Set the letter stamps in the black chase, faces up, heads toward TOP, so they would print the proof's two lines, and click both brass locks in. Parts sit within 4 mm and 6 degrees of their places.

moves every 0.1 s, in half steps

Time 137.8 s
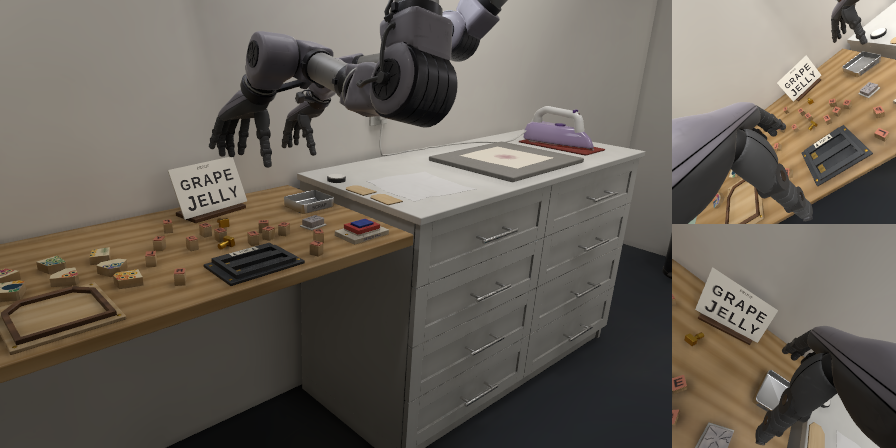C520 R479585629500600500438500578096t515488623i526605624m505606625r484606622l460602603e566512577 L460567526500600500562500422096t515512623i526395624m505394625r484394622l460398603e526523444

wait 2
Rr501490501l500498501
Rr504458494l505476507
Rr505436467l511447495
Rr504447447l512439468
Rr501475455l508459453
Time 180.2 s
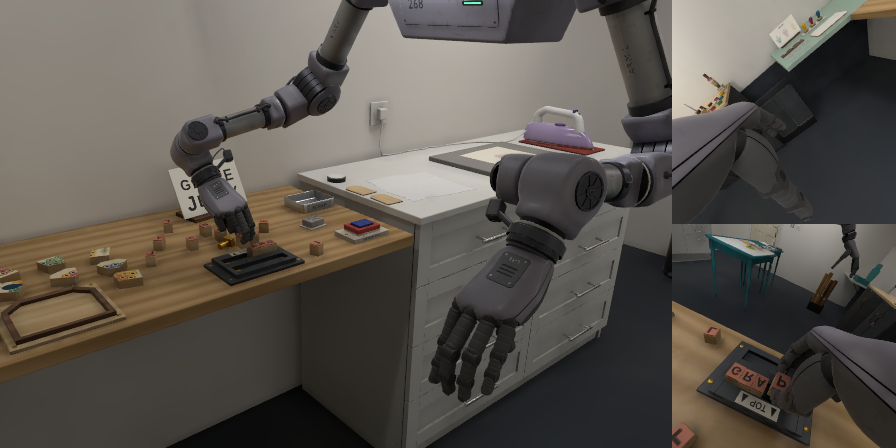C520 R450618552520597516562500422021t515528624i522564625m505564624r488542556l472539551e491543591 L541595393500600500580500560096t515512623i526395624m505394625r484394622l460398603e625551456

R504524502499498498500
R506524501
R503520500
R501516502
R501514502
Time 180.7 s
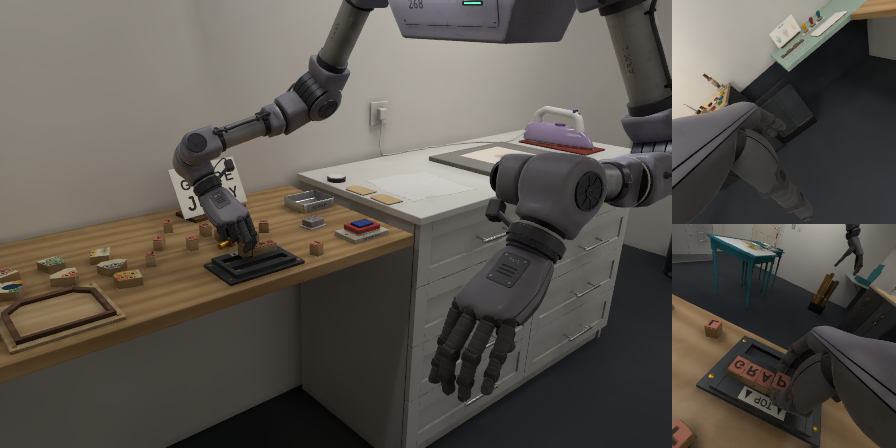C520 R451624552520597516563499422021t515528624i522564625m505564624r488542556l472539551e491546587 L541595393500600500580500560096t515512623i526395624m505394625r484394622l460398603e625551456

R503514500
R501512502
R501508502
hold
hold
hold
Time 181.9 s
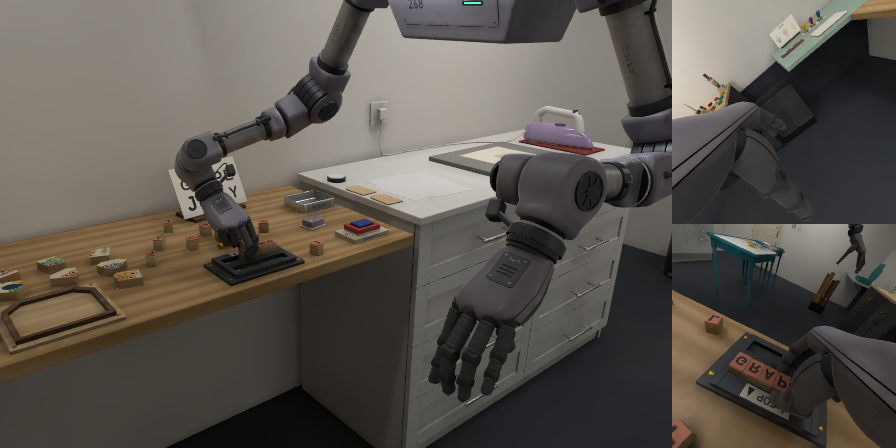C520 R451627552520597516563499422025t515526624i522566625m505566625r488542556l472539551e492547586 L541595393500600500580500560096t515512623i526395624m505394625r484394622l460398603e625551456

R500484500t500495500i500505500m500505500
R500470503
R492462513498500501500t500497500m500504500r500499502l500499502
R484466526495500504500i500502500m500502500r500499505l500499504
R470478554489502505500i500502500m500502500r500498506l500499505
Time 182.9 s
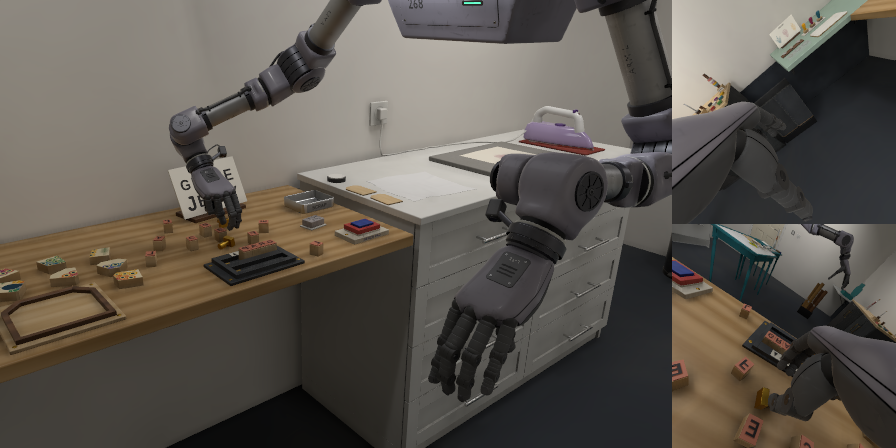C520 R436620578511599498562492422036t515522624i523572625m505572625r489540565l473538559e480531600 L541595393500600500580500560096t515512623i526395624m505394625r484394622l460398603e625551456

R465522560489500508500
R482516536494500505500
R493512518
hold
hold
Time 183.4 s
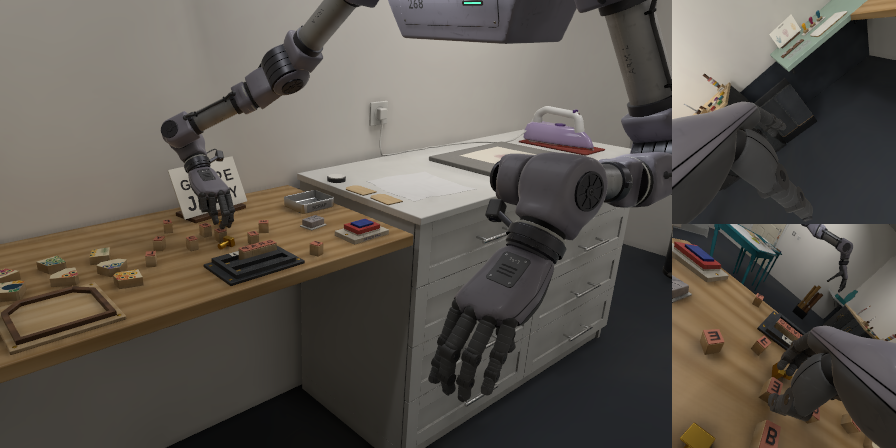C520 R431624588506599492562490422036t515522624i523572625m505572625r489540566l473537559e473532593 L541595393500600500580500560096t515512623i526395624m505394625r484394622l460398603e625551456

R499502498
hold
hold
hold
hold
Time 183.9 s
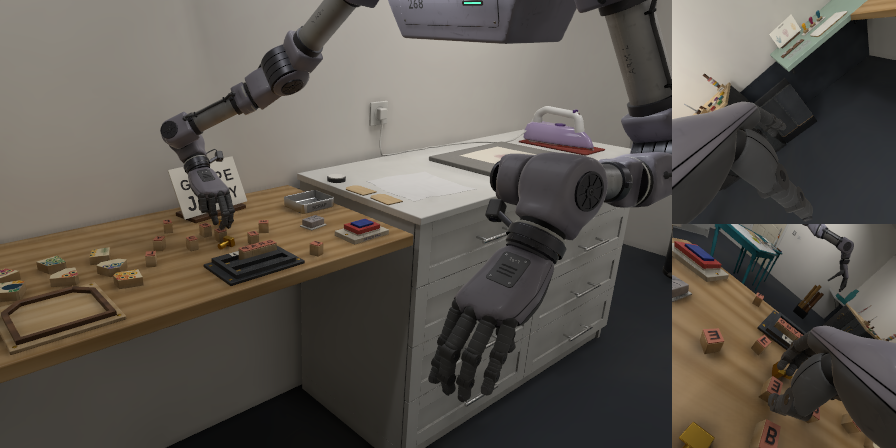C520 R431624588506599492562490422036t515522624i523572625m505572625r489540566l473537559e473532592 L541595393500600500580500560096t515512623i526395624m505394625r484394622l460398603e625551456

R500514500t500502500i500497500m500497500
R498526501t500504500i500496500m500496500
R499526498i500496500m500496500e443498425
R500514497499498498500t500503500i500496500m500496500e443486432
R502504496t500503500i500496500m500496500e476494470
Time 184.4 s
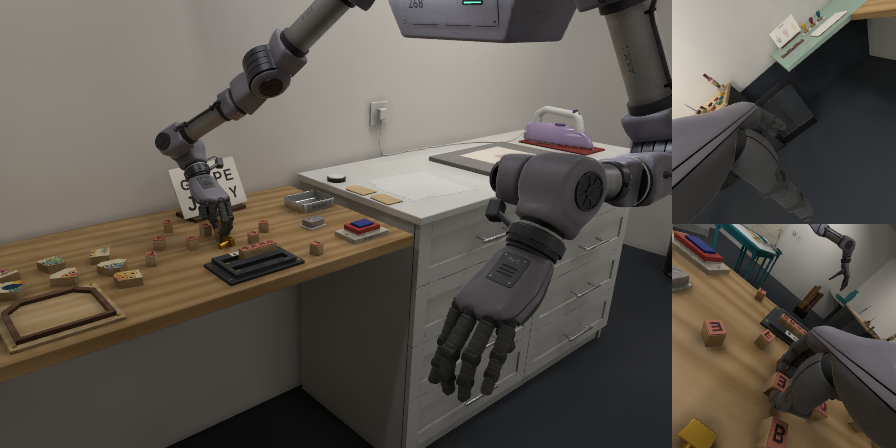C520 R431628587507599491562489423027t515526624i522567625m505567625r489540566l473537559e463532579 L541595393500600500580500560096t515512623i526395624m505394625r484394622l460398603e625551456

R503502498i500496500m500496500e510506507
Rt500503500i500496500m500496500
R498496504t500498500i500498500m500501500
R494484502503506500500t500505499i500498499m500498499
R500470497506512498500t501512497i500496498m500495498r500500497l500500498
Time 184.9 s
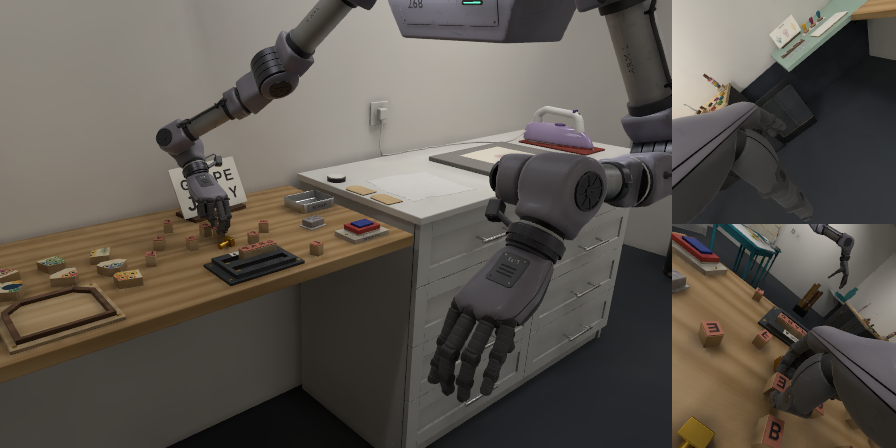C520 R430626587507600493560490421024t515526624i522564625m505565625r489540566l473537559e468533585 L541595392500600500580500560096t515512623i526395624m505394625r484394622l460398603e625551456

R512462493506518495500t502518495i500493498m500492497
R511454482512536493500r500500497l500500497
R514452475519554491500t501515496i499492498r500500497
R522466469523570491500r500500497l500500498
R523484463525578494500l500500498
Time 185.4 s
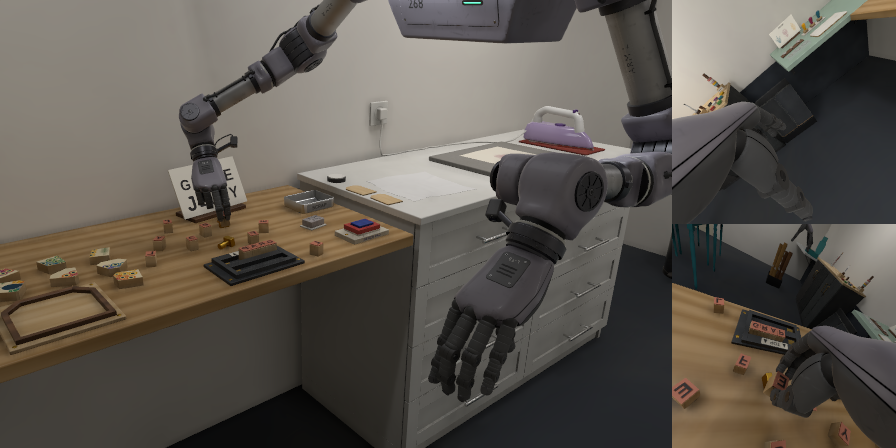C520 R435616582513599506519504402021t515528624i522564625m505564625r489540561l473537556e482521611 L541595393500600500580500560096t515512623i526395624m505394625r484394622l460398603e625551456

R522492462525578497500r500501497l500500498
R518494467523574501500
R515496469521570505500r500501497l500501498
R514498468516566508500
R511498467514562509500
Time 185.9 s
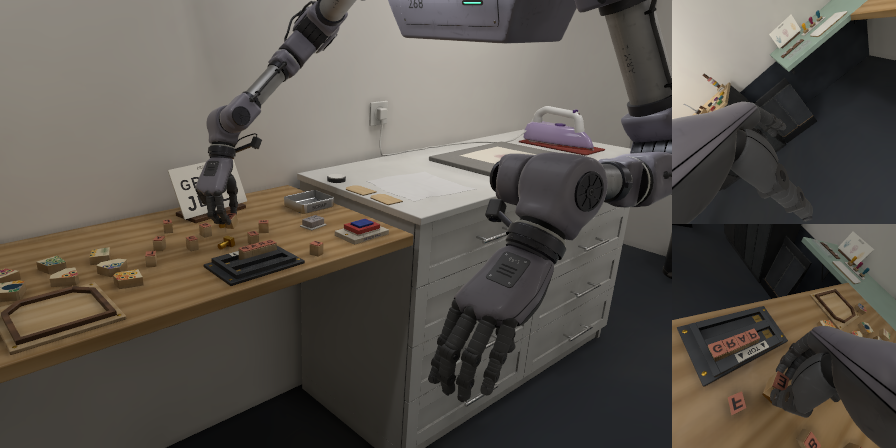C520 R439615574519597516457522413021t515528624i522564625m505564625r488541557l473538553e490510621 L541595393500600500580500560096t515512623i526395624m505394625r484394622l460398603e625551456

R511498467515562511500t502515496r500501499l500501498
R511498467515566514500
R512500466515570517500
R510500463514580519500
R511502457514590522500
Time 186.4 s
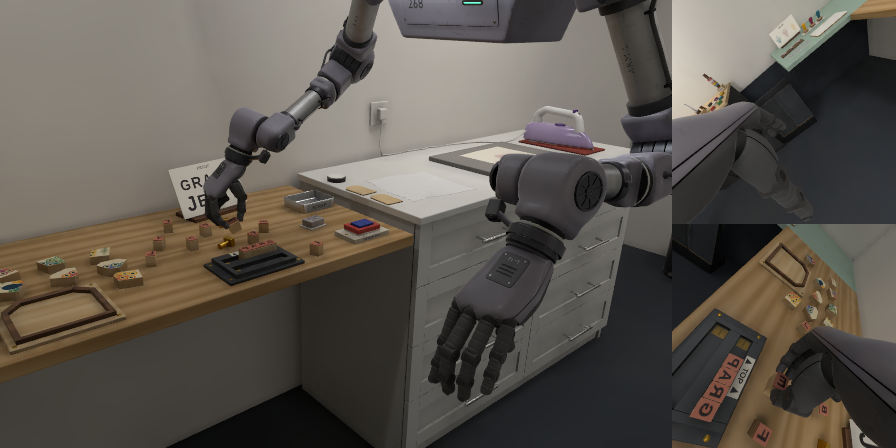C520 R442615566517597517410522462021t515528624i522564625m505564625r488542556l472539551e512528616 L541595393500600500580500560096t515512623i526395624m505394625r484394622l460398603e625551456

R513504456512596526500
R513504453508596529500
R513504456506594528500
R511506457501592529500
R509508459498586528500
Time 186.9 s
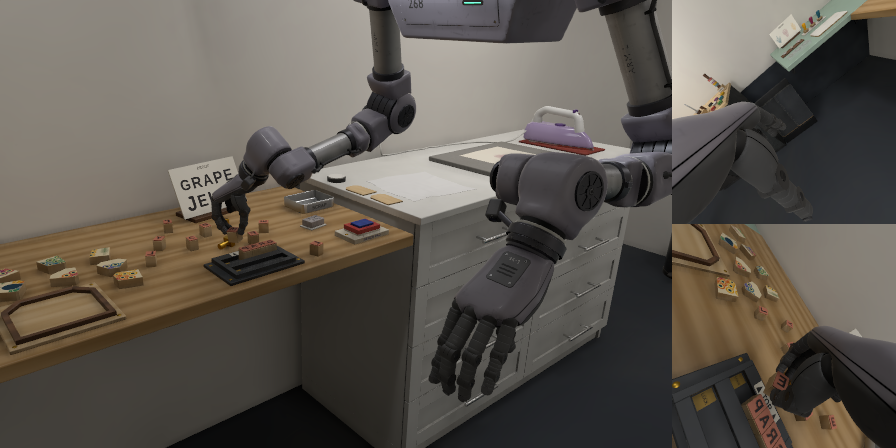C520 R444616555506599511408501539021t515528624i522564625m505564625r488542556l472539551e534552581 L541595393500600500580500560096t515512623i526395624m505394625r484394622l460398603e625551457

R511508460497580527500
R508506470495562521500
R504504482498538514500
R502502493500520507500
R502502496
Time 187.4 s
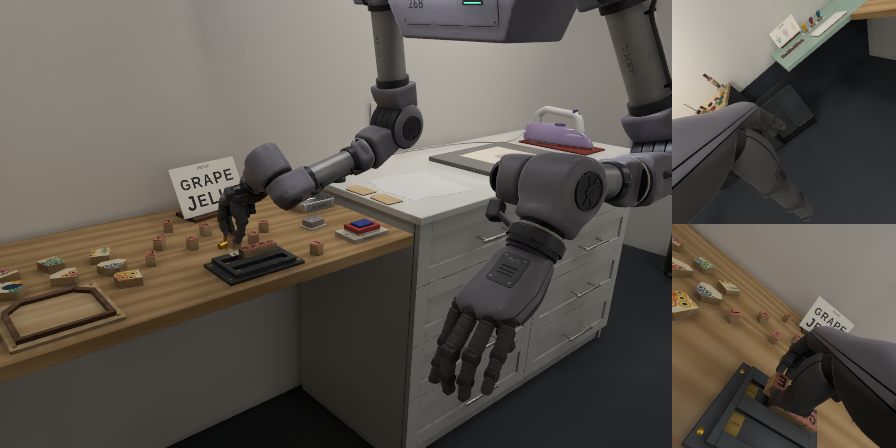C520 R446617548493599508438489578021t515528624i522564625m505564625r488542556l472539551e535558563 L541595393500600500580500560096t515512623i526395624m505394625r484394622l460398603e625551456

R500504500
hold
R500502500
hold
hold
hold
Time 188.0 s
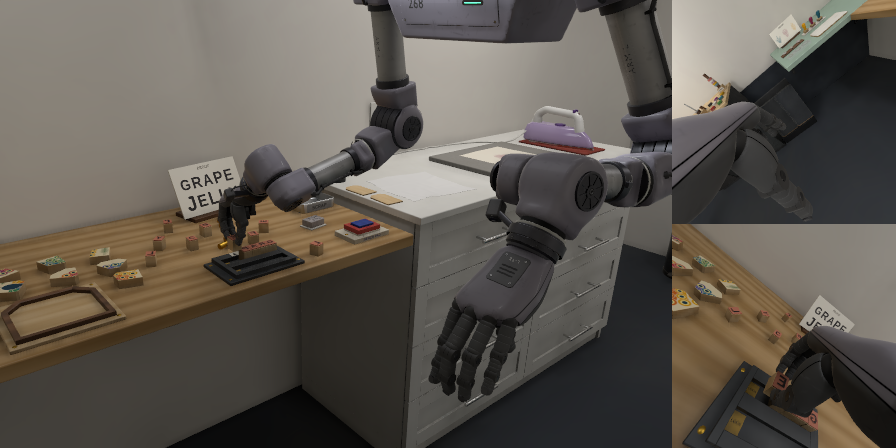C520 R446618548494599508438489578021t515528624i522564625m505564625r488542556l472539551e535558563 L541595393500600500580500560096t515512623i526395624m505394625r484394622l460398603e625551456

R502512503496500498500
R504524505493498498500
R504526505
R502520503
R501516502
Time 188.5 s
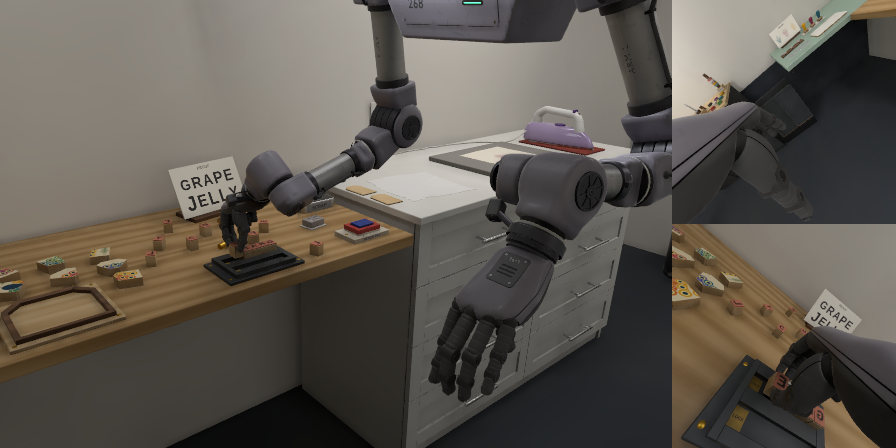C520 R447623549495600505437493578021t515528624i522564625m505564625r488542556l472539551e535557564 L541595393500600500580500560096t515512623i526395624m505394625r484394622l460398603e625551456

R501514502
R503514500
R503512500
R501508502
hold
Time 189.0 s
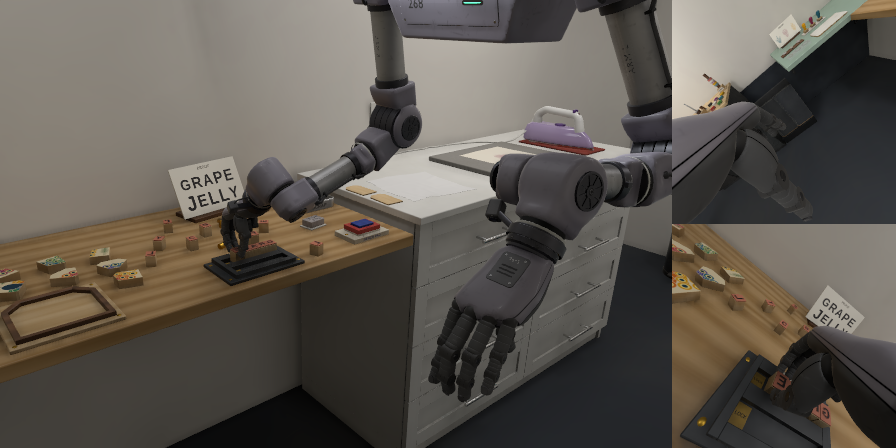C520 R447626549495600505437492578021t515528624i522564625m505564625r488542556l472539551e535558564 L541595393500600500580500560096t515512623i526395624m505394625r484394622l460398603e625551456

hold
hold
R502502499t501508498i500496499m500496499l500501500
R503504500t499500500i500499500m500499500l500500501
R501504502t500499500i500501500m500501500l500499500
Rl500499500
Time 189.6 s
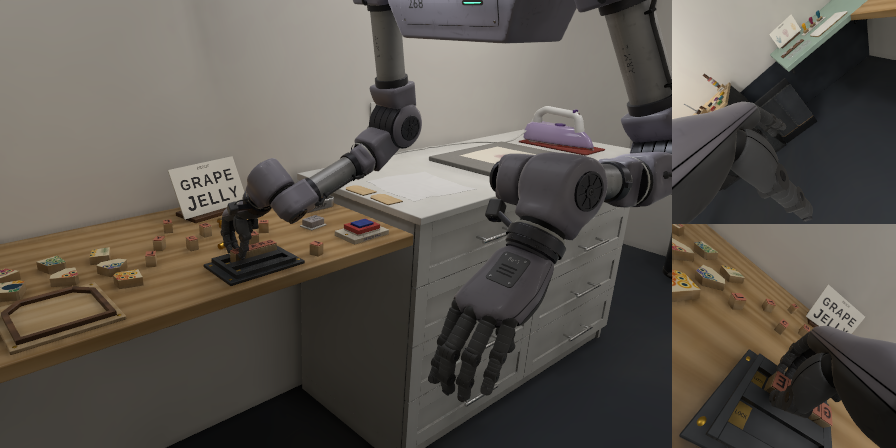C520 R447627549495600505437492578024t515526624i522565625m505565625r488542556l473539552e535558564 L541595393500600500580500560096t515512623i526395624m505394625r484394622l460398603e625551456

Rt500500499i500501500m500501500
R500498500t500499500i500502500m500502500
R500484500t500495500i500505500m500505500
R498470501i501505500m500506500r500499505l500499504
R488464511500502500500i500504500r500498506l500499505
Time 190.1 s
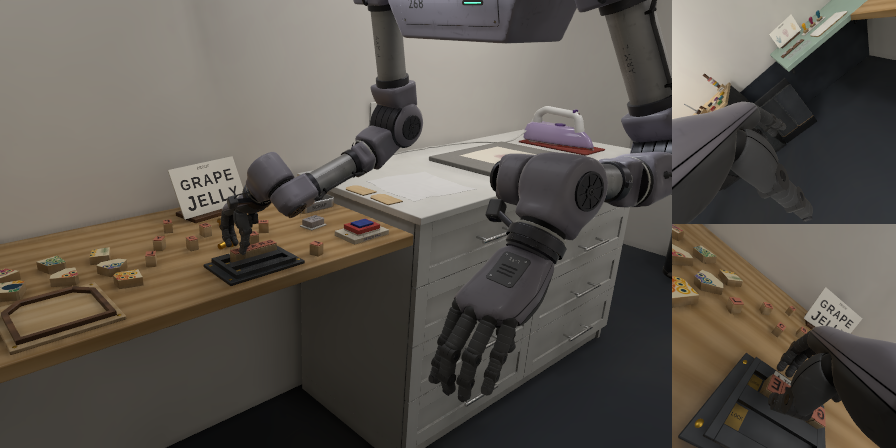C520 R447623549495600505438493578034t515522624i523570625m505571625r488541559l473538553e535557565 L541595393500600500580500560096t515512623i526395624m505394625r484394622l460398603e625551456

R473466524500504500500i500502500r500498507
R449478549499510498500i500501500r500499505l500500504
R429492569498514497500i500501500r500500504l500500503
R413498584498514497500l500500503
R406500591498516497500
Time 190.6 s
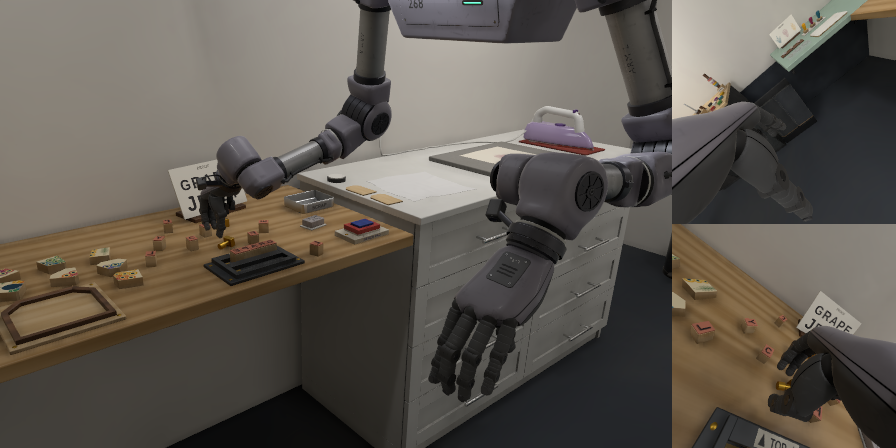C520 R430619566497600504446495584036t515521624i523572625m505572625r489540566l473538559e519555577 L541595393500600500580500560096t515512623i526395624m505394625r484394622l460398603e625551456

R405500594499518498500
R407498593497516500500
R407500593496516498500
R407502593496516498500
R411510585499516498500
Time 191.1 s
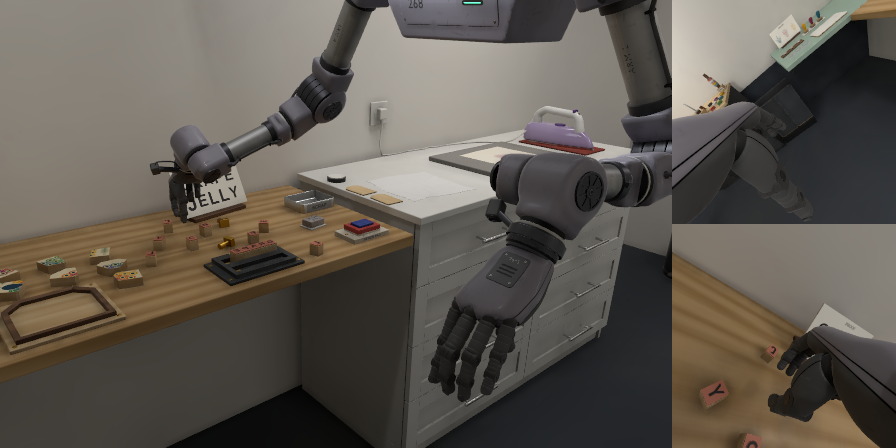C520 R404620591500600500460500592036t515521624i523572625m505572625r489540566l473538559e494547587 L541595393500600500580500560096t515512623i526395624m505394625r484394622l460398603e625551456

R421520578499514498500
R443522554500510500500
R468518534500506500500
R488512514
R497506502501500502500
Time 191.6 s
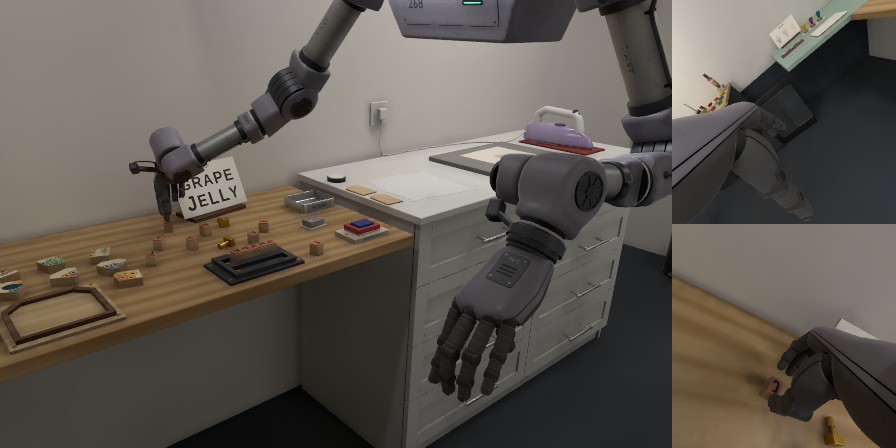C520 R393624602501600499466501594036t515521624i523572625m505572625r489540566l473538559e478543579 L541595393500600500580500560096t515512623i526395624m505394625r484394622l460398603e625551456

hold
hold
hold
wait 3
R502502499
hold
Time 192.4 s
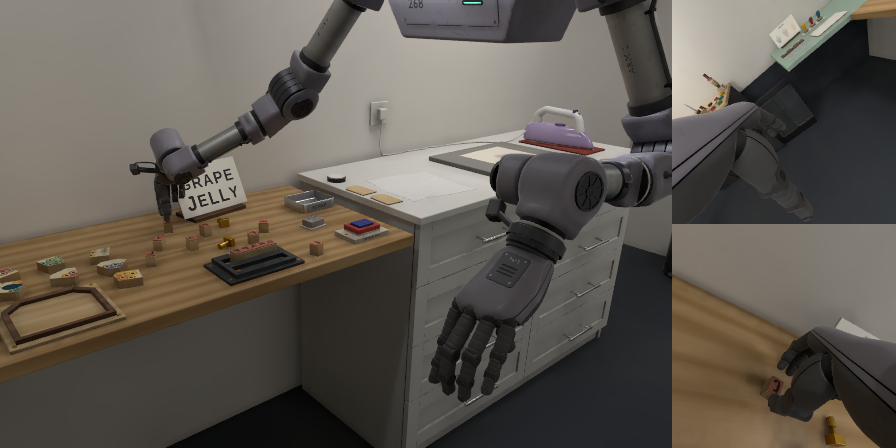C520 R393624602500600500466500594036t515521624i523572625m505572625r489540566l473538559e478544578 L541595393500600500580500560096t515512623i526395624m505394625r484394622l460398603e625551456

hold
hold
R500512500t500502500i500497500m500497500
R500524500t500504500i500496500m500495500
R499524498i500496500
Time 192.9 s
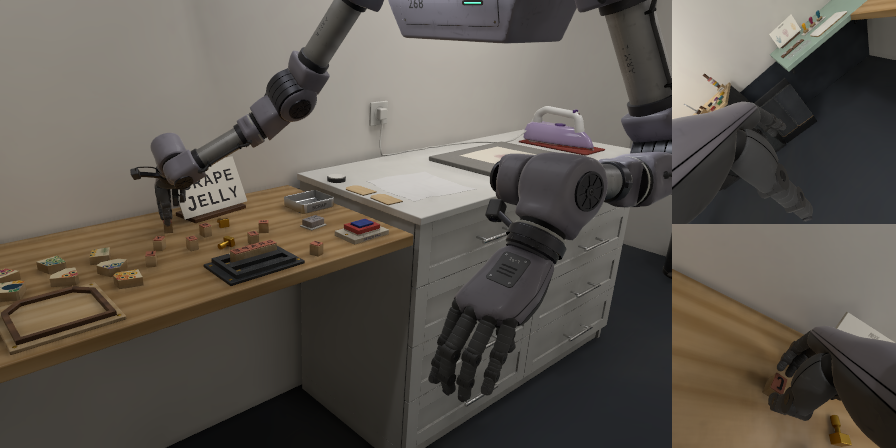C520 R394627602500600500466501594031t515523624i522569625m505569625r489540566l473538559e477544576 L541595393500600500580500560096t515512623i526395624m505394625r484394622l460398603e625551456

R500516500t500503500i500496500m500495500
Rt500503500i500496500m500495500
R500502500i500496500
R500498500t500503500i500495500m500495500
R502494499500498500500t500498500i500498500m500501500
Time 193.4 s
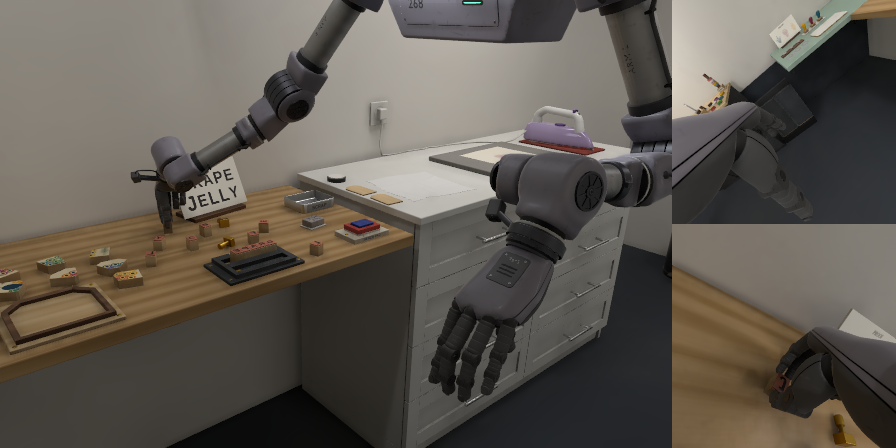C520 R393628602500600500466500594024t515525624i522565626m505563626r489540566l473538559e476544574 L541595393500600500580500560096t515512623i526395624m505394625r484394622l460398603e625551456

R509476496500488497500t500505499i500498499m500498499
R519458489499474496500t501513497i500496498m500495497r500500497l500500497
R539450479497450492500t501518496i500494498m500492497
R557452466496428488500i499493498r500500497
R571468455497410485500i499492498m500492497r500500497l500500498
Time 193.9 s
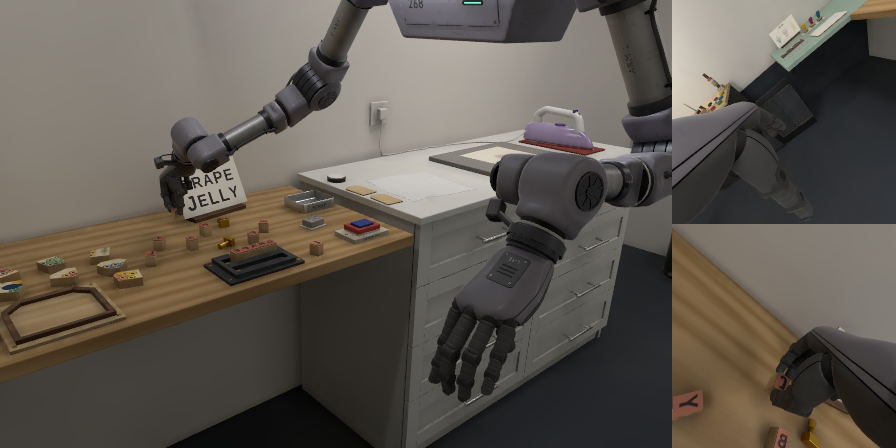C520 R403618596507600500430504571021t515528624i522565625m505564625r489540563l473538557e491541595 L541595393500600500580500560096t515512623i526395624m505394625r484394622l460398603e625551456

R579484445494398485500m500491497r500500497l500500498
R585496443492390486500t502515496l500500498
R586498445493388488500r500501497l500500498
R586498445493386488500
R585498443492386489500m500492497r500501497l500501498
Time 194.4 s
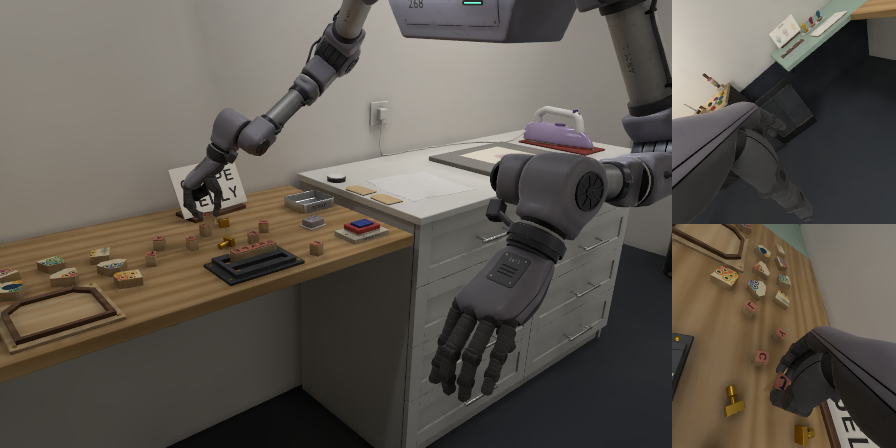C520 R427616581515598509404517477021t515528624i522564625m505563625r488541558l473538554e503524617 L541595393500600500580500560096t515512623i526395624m505394625r484394622l460398603e625551456

R578498448490392493500
R573498454491402494500
R571500455491406494500r500501499l500501498
R569500455489408495500
R569500455488406497500
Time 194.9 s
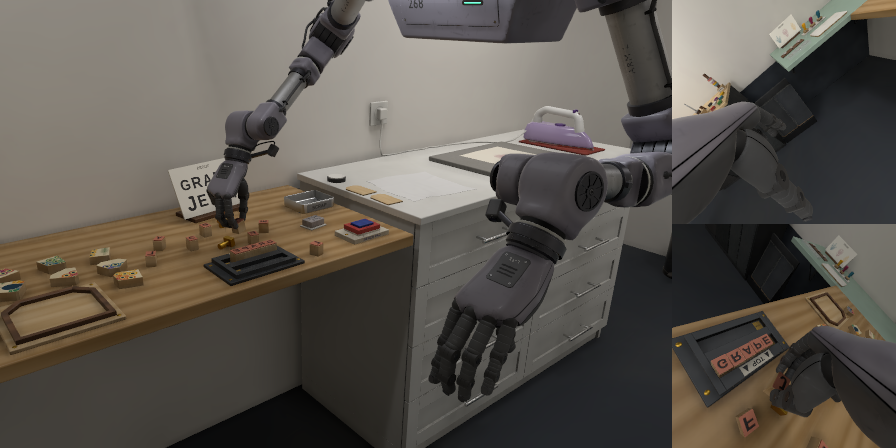C520 R446616569509599513460515410021t515528624i522564625m505563625r488542556l472539551e500513623 L541595393500600500580500560096t515512623i526395624m505394625r484394622l460398603e625551456

R576500452488400497500
R583502447486396498500
R583502444483396500500
R580502447482400499500
R562502460484422499500
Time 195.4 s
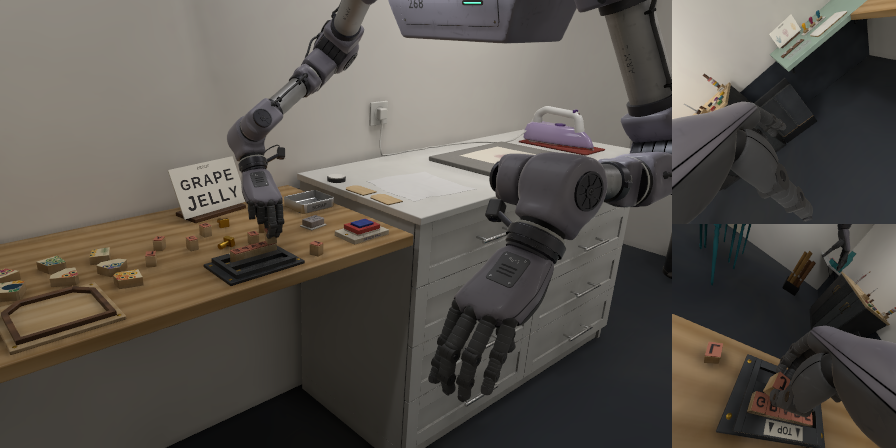C520 R467617555500600503548503413021t515528624i522564625m505563625r488542556l472539551e502522618 L541595393500600500580500560096t515512623i526395624m505394625r484394622l460398603e625551456

R540502473490450500500
R518502487494474499500
R505504494
hold
hold
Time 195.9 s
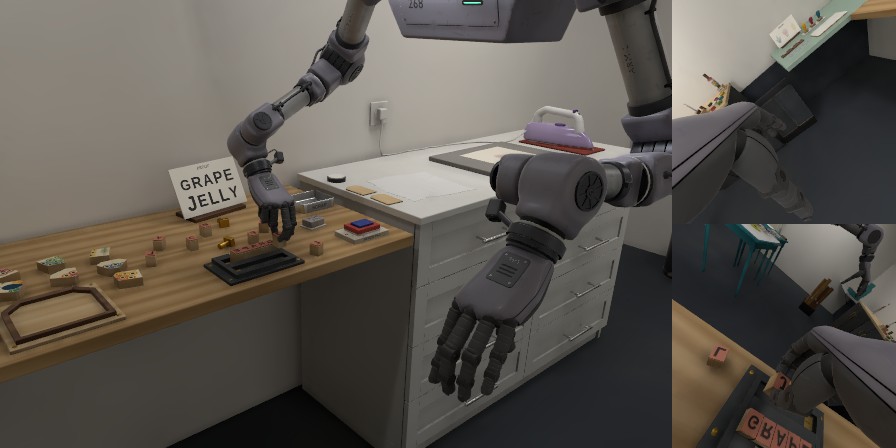C520 R471618552500600500562500422021t515528624i522564625m505563625r488542556l472539551e506528614 L541595393500600500580500560096t515512623i526395624m505394625r484394622l460398603e625551456

R500502500
hold
hold
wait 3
R498500501
hold
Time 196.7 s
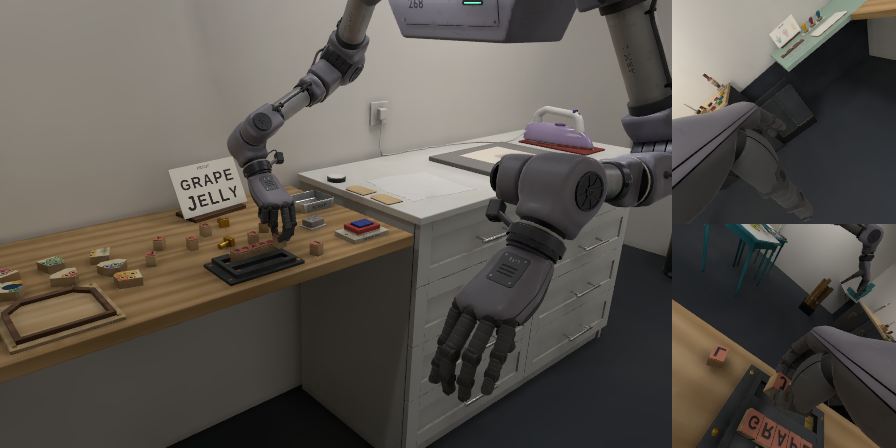C520 R471618552500600500562500422021t515528624i522564625m505563625r488542556l472539551e506529614 L541595393500600500580500560096t515512623i526395624m505394625r484394622l460398603e625551456

hold
hold
R504512502498492504500
R505522504498486507500
R506524501498490504500
